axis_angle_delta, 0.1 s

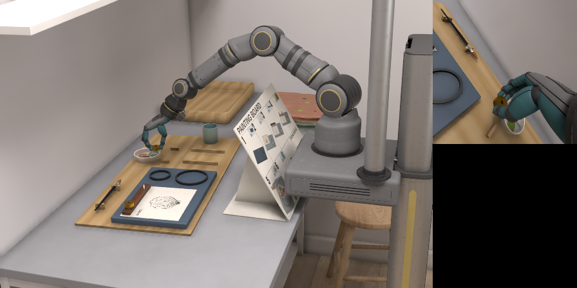R 645 -13 90, 0 -1 -100, 96 27 0, 18, tips 13 24 104, 20 54 105, 5 55 105. Base. Camera -179 1725 885, 31 -87 -38, -95 -32 -4

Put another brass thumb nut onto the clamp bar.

position: -1.2 7.7 0.1; rotation: 0.02 0.01 1.00 19.5; gripper: 0.3; thumb: 0.2 2.0 -0.7; index: -0.2 -1.1 -0.4; middle: 0.0 -0.9 -0.4
base: 0.0 0.0 0.0
